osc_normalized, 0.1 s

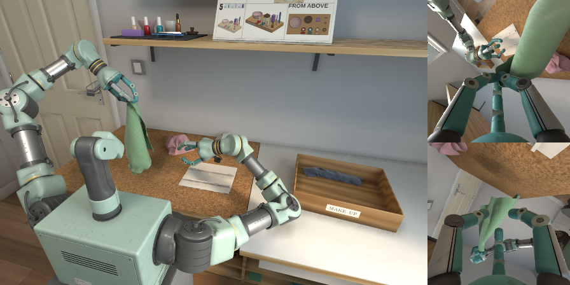R 467 -30 157, 12 93 -34, -99 13 1, 40, tips 0 -28 147, 24 14 147, -24 14 147. L 444 165 372, 7 -69 -72, 11 72 -68, 0, tips 0 5 148, 4 -7 147, -7 -7 149. Base. Camera -332 -365 666, 85 22 -47, 25 -97 1

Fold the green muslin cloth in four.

[0.016, 0.002, -0.003, 0.006, -0.002, 0.050, 0.43, 0.000, 0.000, 0.000, 0.000, 0.000, 0.000, 0.000, 0.000, 0.000, -0.020, 0.004, -0.006, 0.032, -0.010, -0.067, 0.94, 0.000, 0.000, 0.000, 0.000, 0.000, 0.000, 0.000, 0.000, 0.000, 0.000, 0.000, 0.000]
